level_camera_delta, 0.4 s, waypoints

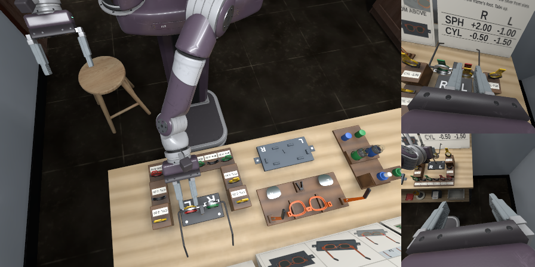R -344 460 387, 16 73 -66, -94 -10 -34, 94. L -33 635 64, 18 53 -83, -98 0 -21, 28. Base. Camera 782, 0 92 39, 100 0 0

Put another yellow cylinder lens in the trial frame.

R500500501500500500500 L532494538503499500508 B500500500
